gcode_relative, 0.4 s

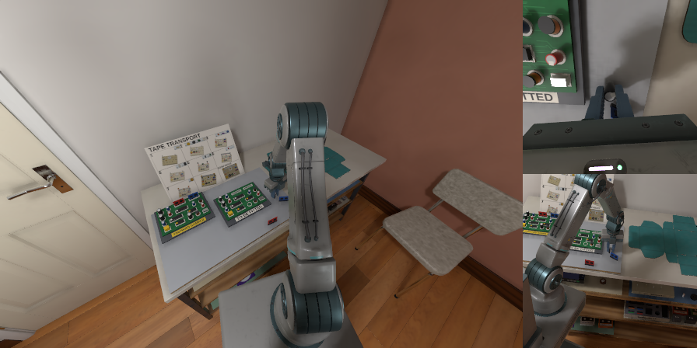R 536 -93 38, 1 1 -100, 43 -90 0, 16. Base. Camera 3 128 727, 70 -20 -69, -27 -96 0

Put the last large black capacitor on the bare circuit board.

G91 G1 X-0.2 Y2.2 Z27.3 A0.0 B0.0 C-2.0 S0.4
